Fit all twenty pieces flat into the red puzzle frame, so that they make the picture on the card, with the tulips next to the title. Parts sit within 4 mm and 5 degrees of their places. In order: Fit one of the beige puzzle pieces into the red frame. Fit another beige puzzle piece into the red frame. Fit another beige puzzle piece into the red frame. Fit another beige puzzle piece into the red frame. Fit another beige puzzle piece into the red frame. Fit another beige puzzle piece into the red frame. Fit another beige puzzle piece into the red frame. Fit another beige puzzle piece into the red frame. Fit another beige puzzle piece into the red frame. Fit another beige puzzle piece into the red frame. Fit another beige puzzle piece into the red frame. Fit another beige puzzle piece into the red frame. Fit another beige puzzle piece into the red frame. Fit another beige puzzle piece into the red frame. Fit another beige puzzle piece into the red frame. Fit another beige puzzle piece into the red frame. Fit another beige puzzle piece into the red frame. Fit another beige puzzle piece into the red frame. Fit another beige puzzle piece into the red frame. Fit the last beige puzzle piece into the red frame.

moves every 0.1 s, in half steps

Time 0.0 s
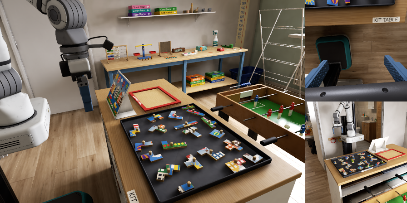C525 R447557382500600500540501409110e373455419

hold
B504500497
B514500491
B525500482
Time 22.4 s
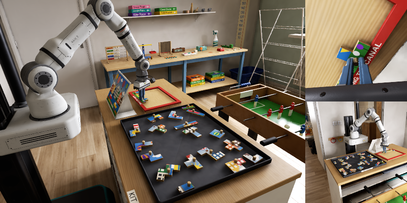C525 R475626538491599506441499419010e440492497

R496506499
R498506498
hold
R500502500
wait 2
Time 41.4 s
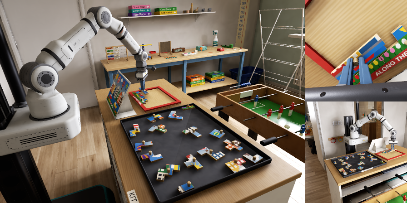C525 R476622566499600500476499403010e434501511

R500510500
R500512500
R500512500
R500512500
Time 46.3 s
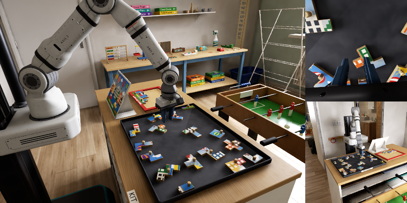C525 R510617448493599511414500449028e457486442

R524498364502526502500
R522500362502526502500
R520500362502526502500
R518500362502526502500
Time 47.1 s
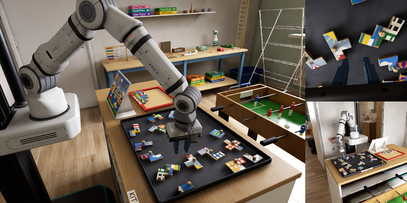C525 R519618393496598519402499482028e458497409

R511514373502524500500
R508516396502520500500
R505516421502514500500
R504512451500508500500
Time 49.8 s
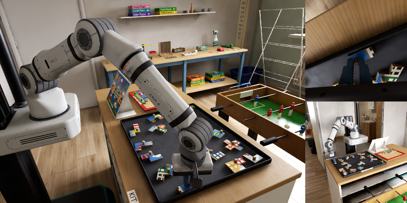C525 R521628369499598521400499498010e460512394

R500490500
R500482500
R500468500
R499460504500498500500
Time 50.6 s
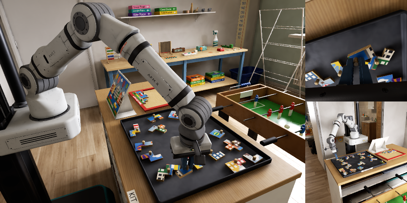C525 R520616378496598521402500482010e458503399

R490486620500442502500
R488494637500434502500
R485500643500430500500
R481500644502430500500
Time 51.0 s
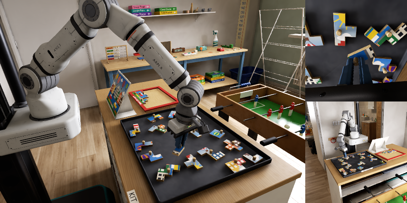C525 R517615405487598516420499440010e459495415

R479498642502430500500
R477500642500428502500
R477500642500428500500
R475500643500430500500
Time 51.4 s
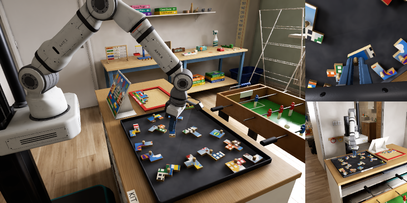C525 R512615434481598508459499409010e460490433

R472498641502430500500
R471498641502430502500
R469500641502430502500
R468500639500430500500
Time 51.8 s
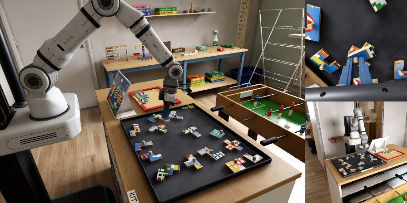C525 R507615459479598500501500400010e458488451

R464500640502430500500
R462498638502430500500
R462498638502430500500
R460498639500428500500
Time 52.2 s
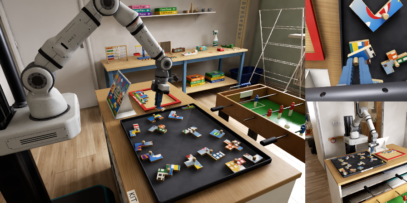C525 R498615490482598489554500416010e452487470

R458500639500428500500
R456500637500430502500
R454502635502430502500
R452506636502430500500
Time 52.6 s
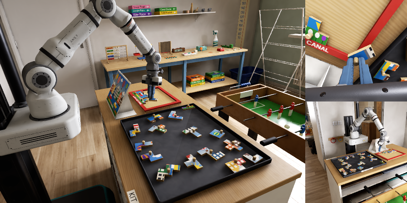C525 R489615518489598482588501453010e445489488

R451510632502432500500
R454514623500436500500
R461516602500448500500
R468516577500460500500
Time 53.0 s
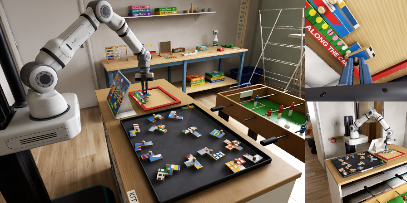C525 R480618541498598478600501492010e437495503

R480512545502476500500
R491508523502488500500
hold
hold
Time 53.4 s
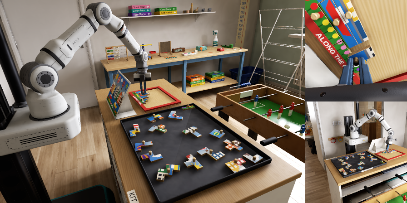C525 R478620545499598479600501501010e435497506

R500500500500500500500
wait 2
R500502498
R502506498
R502510498498500500500
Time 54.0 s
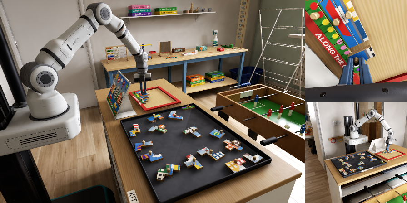C525 R478620545499598479600501501010e435497507

R502510500
R500510500
R500510500
R500512500
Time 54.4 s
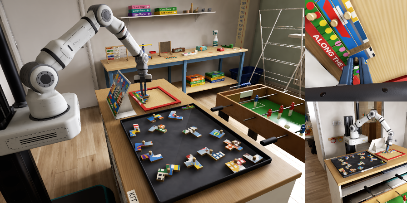C525 R478622545499598478600501501010e436499507

R500512500
R500510500
R500508500
R500506500
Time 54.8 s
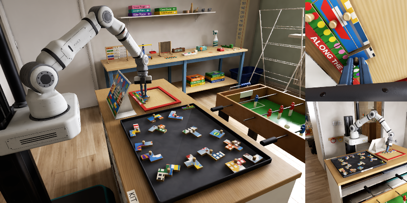C525 R478625545499598478600501501010e437501508

R500506500
R500506500
R500508498
R498508498
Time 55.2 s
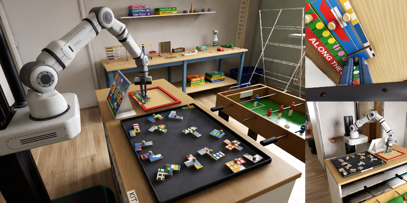C525 R478626545499598478600501501010e437501508

R498508498500498500500
hold
R500502500
hold
hold
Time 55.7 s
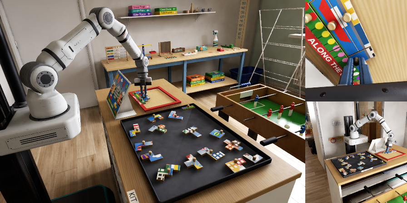C525 R478627545500598478600501502010e437502509

R500500500500500500510
R500500500500500500509
hold
hold
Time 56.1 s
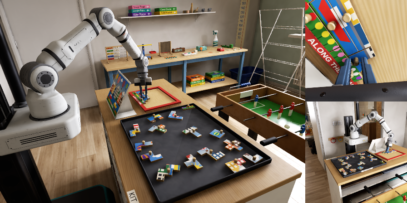C525 R478627545500598478600501502019e437502509

R500496500
R500492500
R500482498
R500474498
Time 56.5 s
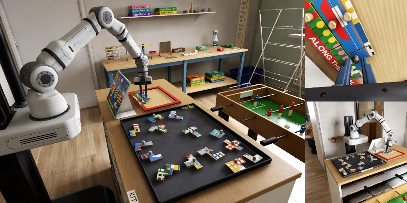C525 R478625545500598478600501502019e437501508

R503466494502502500500
R510466483502504500500
R521468461504510499509
R536476435506514499500
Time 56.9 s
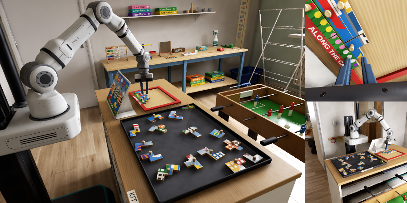C525 R481619540499598481600501497020e437496504

R553484410508520499500
R562492393510524501500
R569498384512526498500
R570500378512526498500
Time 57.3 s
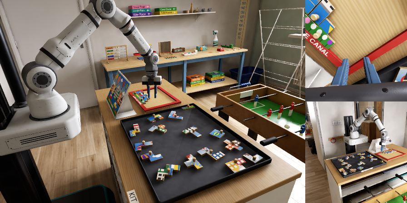C525 R492617521497599487599501483028e444490490

R570500378510528497500
R570498378510528497500
R568500378509528495500
R570498378511528494500
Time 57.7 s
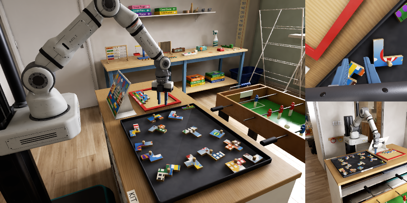C525 R509617494498600497592501462028e452489474

R570500378509528495500
R570500378509528495500
R571500380509528493500
R570498378509526493500
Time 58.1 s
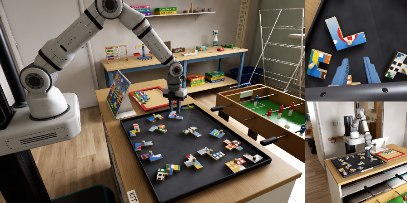C525 R521618472501600503584501446028e459490458

R570498378509526493500
R570500378509528491500
R571500380507528491500
R571498380507528491500
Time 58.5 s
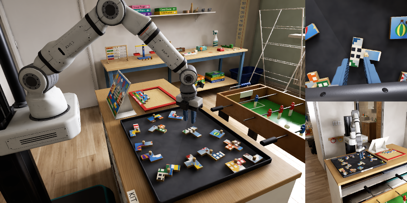C525 R536617448507599509573501431028e464495442

R568500378507528491500
R568500378507528489500
R570500378507528489500
R571502380507526489500
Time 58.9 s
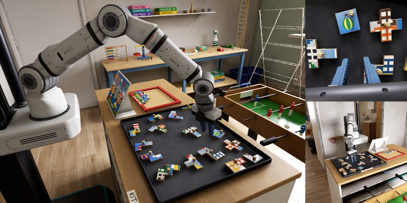C525 R551617423516598512558501418028e468503428

R569508380507526489500
R565512384505526489500
R559514397503524490500
R550514419503520492500
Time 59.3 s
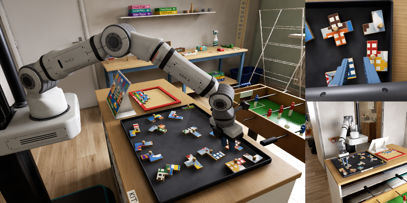C525 R565620398525596512541501409028e472517416

R535514443501514494500
R520510467499508496500
R508506487
R501502496500502498500
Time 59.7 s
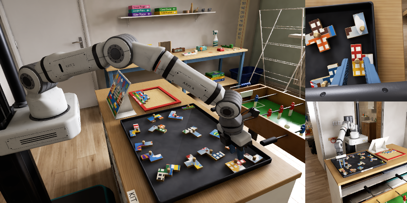C525 R569622392528595511536500407028e473525412

hold
hold
hold
R500508500
R500516498
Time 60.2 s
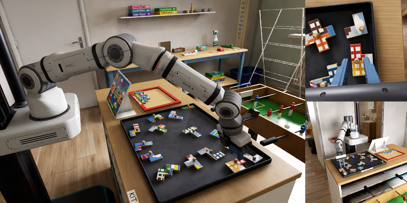C525 R569622392528595511536500407028e473525412

R500524498
R500526498
R500520498
R500514498
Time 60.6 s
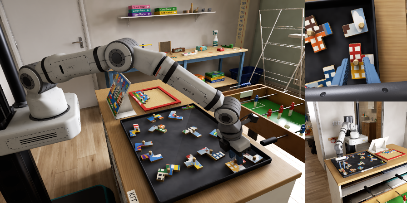C525 R569627392528595511536500407028e474529411

R500508500
hold
hold
R500498500500500500472
hold
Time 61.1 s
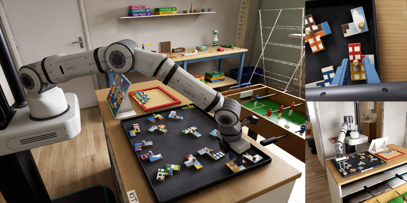C525 R569628392528595511536500407028e474530411

hold
hold
hold
hold
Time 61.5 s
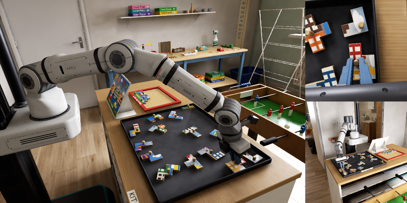C525 R569628392528595511536500407011e474530411

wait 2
R498492500
R498482500
R500466500
R498458502
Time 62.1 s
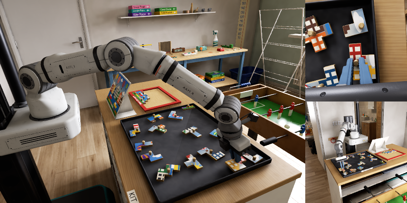C525 R569626392528595511536500407011e473527411

R494452513500496500500
R486454530500492500500
R473462556500486500500
R463474582500480500500
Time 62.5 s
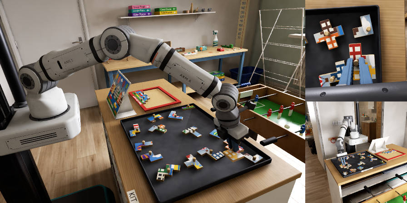C525 R566616397528595513541500409011e471517414

R452486605500474500500
R443494619500470502500
R440500625502468502500
R440500625502468502500
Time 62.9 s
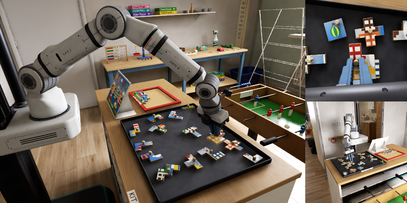C525 R555615420525595518558500418011e467503425

R440500625500468502500
R440498625500468500500
R440500627502468500500
R440500625502468500500
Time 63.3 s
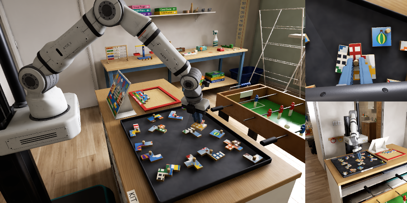C525 R543615445520595523574500433011e463495436

R440500625500468502500
R440500627500468502500
R440500627500468500500
R440500625502468500500
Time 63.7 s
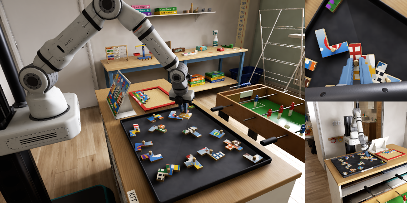C525 R531615471514595527587500451011e460490449

R440498625502468500500
R440498625500468502500
R440498627500468502500
R440498627500468500500
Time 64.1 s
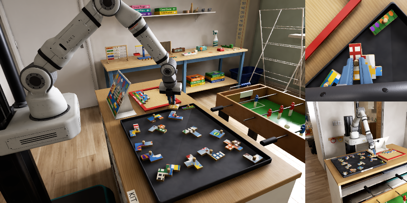C525 R518615496508595529596501472011e455487463

R440500625502468500500
R440500625502468500500
R442500625502468502500
R442498625500468500500
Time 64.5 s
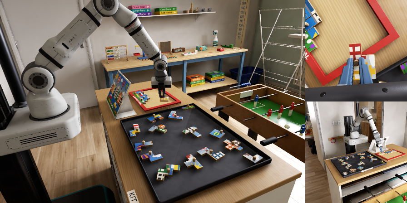C525 R506615521501595531600501494011e451488476

R440498625500468500500
R438500625502470500500
R440502625502470502500
R442504625500468500500
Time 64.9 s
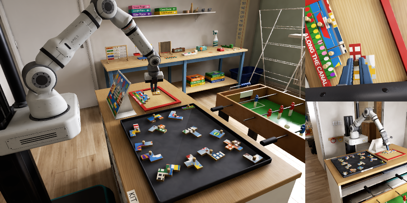C525 R493615546494595530599501516011e445491490

R444508623500470500500
R445514614502472500500
R454516593502476502500
R465514571502482500500
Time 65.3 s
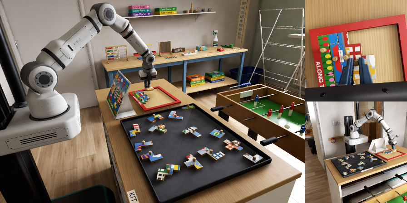C525 R482618569488595528593501536011e441499503

R480510543502490500500
R491508521500494500500
hold
hold
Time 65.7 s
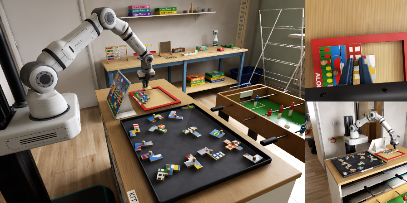C525 R480619575487595528591501541011e440502507

R498500498
hold
R500500500
R502502500
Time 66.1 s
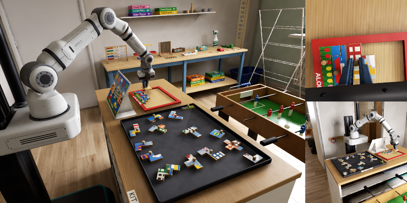C525 R479619575487595528591501541011e440502507

R502506498
R502510498
R502512498
R500512500
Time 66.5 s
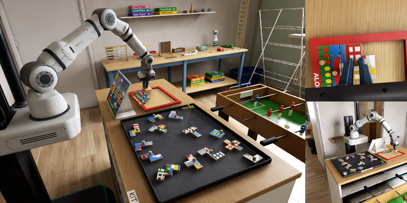C525 R480621575487595528591501541011e440504507

R500510500
R500510500
R500512500
R500512500
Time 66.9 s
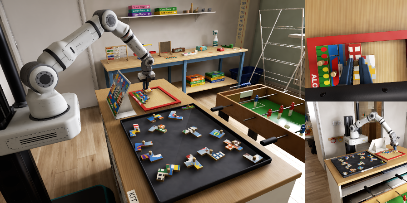C525 R480623575487595528591501541011e441505507

R500510500
R500506500
R500506500
R500506500
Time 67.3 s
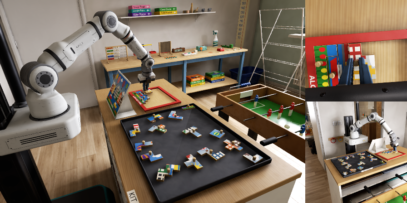C525 R480625575487595528591501541011e441506508

R498506500
R498506500
R498506500
R498506500
